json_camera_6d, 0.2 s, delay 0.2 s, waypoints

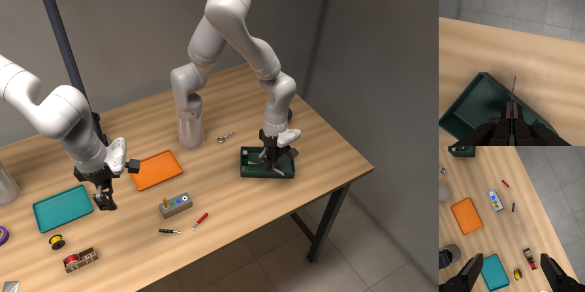R -268 112 969, 10 57 82, 7 81 -58, 85. L 179 58 1286, 4 75 66, -79 43 -45, 1. Camera 1067, 0 -66 -75
{"right": {"position": [-0.268, 0.112, 0.969], "rotation": [0.993, -0.112, -0.041, 0.068, 0.815, -0.576], "gripper": 0.085}, "left": {"position": [0.179, 0.058, 1.286], "rotation": [0.616, 0.500, -0.609, -0.787, 0.426, -0.447], "gripper": 0.001}}

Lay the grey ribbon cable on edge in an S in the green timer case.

{"right": {"position": [-0.268, 0.112, 0.969], "rotation": [0.993, -0.112, -0.042, 0.068, 0.815, -0.576], "gripper": 0.085}, "left": {"position": [0.186, 0.056, 1.291], "rotation": [0.819, 0.360, -0.446, -0.570, 0.600, -0.562], "gripper": 0.000}}
